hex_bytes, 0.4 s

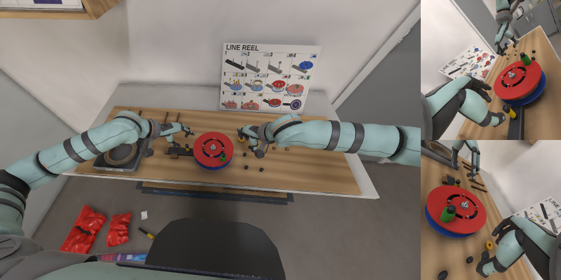R 126 486 313, -5 100 -1, -51 -1 86, 23, tips 13 14 90, 13 64 91, 5 37 63. L -109 478 323, 24 97 5, -77 22 -60, 46, tips 13 -15 104, 17 -87 105, 3 -60 105. Base. Camera 588, -1 83 56, 100 1 0

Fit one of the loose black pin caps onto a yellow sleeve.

7B07E185D821782632B378008008008008008008008008007BC8487FA82980FAAC85A8007DC80080080080080084E800800800800
